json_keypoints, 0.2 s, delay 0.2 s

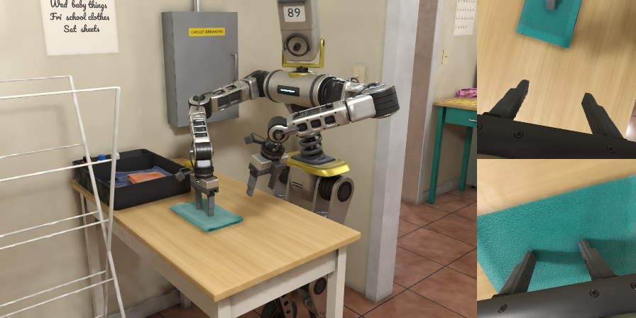R 479 -16 26, 0 -1 -100, -2 -100 1, 65. L 421 218 156, 2 -35 -94, -100 -6 0, 80. Base. Camera 1257 1225 631, -57 -77 -28, -80 60 -1
{"right": {"points": [478.8, -15.3, 145.7, 479.4, 26.7, 25.4, 477.9, -58.7, 25.9]}, "left": {"points": [418.2, 259.6, 268.3, 370.9, 215.2, 155.7, 470.4, 220.8, 155.8]}, "base": [0.0, 0.0, 0.000]}

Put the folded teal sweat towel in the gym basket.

{"right": {"points": [478.2, -16.5, 135.9, 479.0, 26.4, 16.0, 478.2, -59.0, 15.9]}, "left": {"points": [418.3, 259.5, 268.3, 370.9, 215.2, 155.7, 470.5, 220.7, 155.8]}, "base": [-0.1, 0.0, 0.000]}
